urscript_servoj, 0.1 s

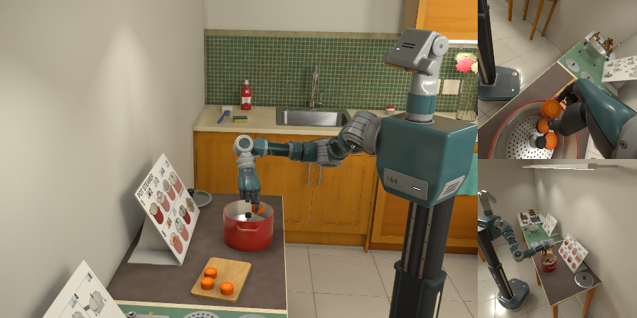R joints -44 45 59 94 96 -102 -86, 183 -509 171, -9 4 -100, 51 86 -1, 21, tips 15 22 124, 15 73 125, 6 45 63, -10 42 56, -22 42 51. Torso joints 875. Base. Camera 1199 650 912, -59 -73 -34, -78 62 2
servoj([-0.7754, 0.7767, 1.0372, 1.6478, 1.6805, -1.7724, -1.4935])
rq_move(198)
set_thumb([0.015, 0.022, 0.124])
set_index([0.015, 0.073, 0.125])
set_middle([0.006, 0.045, 0.063])
set_ring([-0.010, 0.042, 0.056])
set_little([-0.022, 0.042, 0.051])
set_torso([0.875])
set_base([0.000, 0.000, 0.0000])

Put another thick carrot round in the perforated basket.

servoj([-0.8012, 0.7573, 1.0642, 1.5875, 1.6660, -1.7941, -1.5669])
rq_move(238)
set_thumb([0.016, 0.033, 0.122])
set_index([0.016, 0.062, 0.123])
set_ring([-0.011, 0.042, 0.057])
set_little([-0.022, 0.042, 0.050])
set_base([0.000, 0.000, -0.0001])
